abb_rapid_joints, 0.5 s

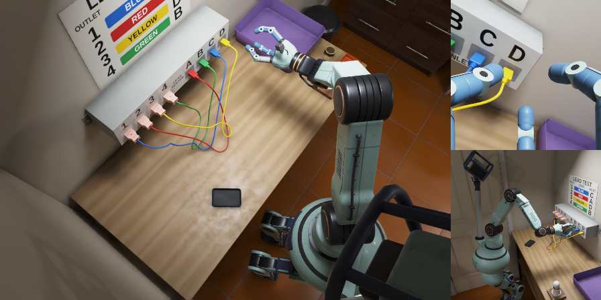R joints 68 24 114 122 67 -53, 385 -484 1119, 95 -29 -12, -29 -96 -1, 50, tips 0 -33 147, 29 17 146, -29 17 146. Torso joints 242. Base. Camera 267 280 1978, 9 -38 -92, -94 -33 4
MoveAbsJ [68.0,24.1,114.3,122.1,67.2,-52.6], vmax, fine, tool0;
g_MoveTo 50.3;
Set_thumb [0.0,-32.9,146.9];
Set_index [29.0,16.5,146.4];
Set_middle [-28.7,16.6,146.3];
Set_torso [241.9];
Set_base [0.0,0.0,0.0];

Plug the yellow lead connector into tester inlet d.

MoveAbsJ [71.5,18.4,116.6,117.7,67.4,-48.3], vmax, fine, tool0;
g_MoveTo 50.6;
Set_thumb [0.0,-32.7,146.8];
Set_index [29.0,16.7,146.5];
Set_middle [-28.9,16.6,146.2];
Set_base [-0.1,0.0,0.0];
